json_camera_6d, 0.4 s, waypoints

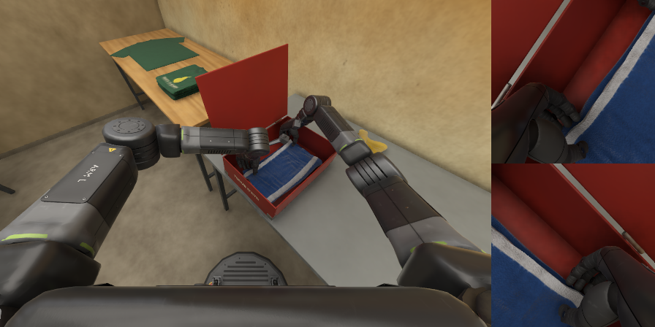R 203 -99 770, 18 71 68, -72 -38 59, 28, tips 15 25 124, 21 68 126, 4 69 125, -12 69 122, -27 71 109. L 29 23 678, 8 76 64, 33 59 -74, 28, tips 15 -25 125, 21 -69 126, 4 -68 125, -13 -69 121, -28 -71 109. Base. Head 0 52. Camera 601, 0 -60 -80
{"right": {"position": [0.203, -0.099, 0.770], "rotation": [-0.675, 0.593, -0.439, -0.716, -0.380, 0.586], "gripper": 0.028, "thumb": [0.015, 0.025, 0.124], "index": [0.021, 0.068, 0.126], "middle": [0.004, 0.069, 0.125], "ring": [-0.012, 0.069, 0.122], "little": [-0.027, 0.071, 0.109]}, "left": {"position": [0.029, 0.023, 0.678], "rotation": [0.940, -0.272, 0.204, 0.330, 0.585, -0.740], "gripper": 0.028, "thumb": [0.015, -0.025, 0.125], "index": [0.021, -0.069, 0.126], "middle": [0.004, -0.068, 0.125], "ring": [-0.013, -0.069, 0.121], "little": [-0.028, -0.071, 0.109]}, "base": [0.000, 0.000, 0.000], "head": [0.001, 0.900]}

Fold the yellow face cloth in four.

{"right": {"position": [0.202, -0.100, 0.771], "rotation": [-0.675, 0.594, -0.439, -0.716, -0.380, 0.586], "gripper": 0.028, "thumb": [0.015, 0.025, 0.124], "index": [0.021, 0.069, 0.125], "middle": [0.004, 0.069, 0.125], "ring": [-0.012, 0.069, 0.122], "little": [-0.027, 0.071, 0.109]}, "left": {"position": [0.027, 0.022, 0.679], "rotation": [0.940, -0.272, 0.204, 0.330, 0.585, -0.741], "gripper": 0.029, "thumb": [0.015, -0.025, 0.125], "index": [0.021, -0.070, 0.125], "middle": [0.004, -0.069, 0.126], "ring": [-0.013, -0.069, 0.121], "little": [-0.028, -0.071, 0.109]}, "base": [0.000, 0.000, 0.001], "head": [0.001, 0.898]}
